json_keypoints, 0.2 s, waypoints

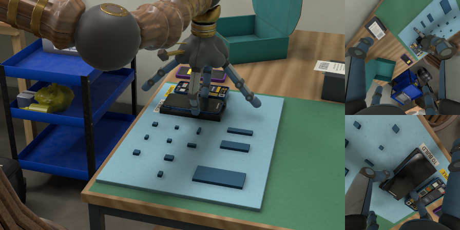R 614 132 40, 0 0 -100, 7 100 0, 72, tips 0 -46 179, 146 0 157, 0 46 179, -144 0 160. L 739 285 449, 0 0 -100, 0 -100 0, 195, tips 0 110 179, 110 0 179, 0 -110 179, -110 0 179. Camera 794 -1040 629, -19 86 -47, 98 22 1
{"right": {"points": [614.3, 132.2, 160.2, 610.6, 86.3, 40.2, 616.9, 178.1, 40.2], "thumb": [0.0, -45.6, 178.6], "index": [146.0, 0.2, 157.3], "middle": [0.1, 46.1, 178.7], "ring": [-143.5, 0.0, 159.8]}, "left": {"points": [738.9, 284.5, 569.1, 738.5, 176.9, 449.0, 738.5, 392.3, 449.2], "thumb": [0.0, 109.7, 178.9], "index": [109.7, 0.0, 178.8], "middle": [0.0, -109.8, 178.8], "ring": [-109.8, 0.0, 178.8]}}

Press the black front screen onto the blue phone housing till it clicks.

{"right": {"points": [613.8, 131.5, 160.4, 610.1, 84.9, 40.4, 616.6, 178.0, 40.4], "thumb": [0.0, -45.7, 179.0], "index": [146.1, 0.2, 157.2], "middle": [0.1, 45.8, 178.6], "ring": [-147.5, 0.0, 155.8]}, "left": {"points": [738.8, 284.3, 569.2, 738.3, 176.8, 449.0, 738.4, 392.2, 449.4]}}
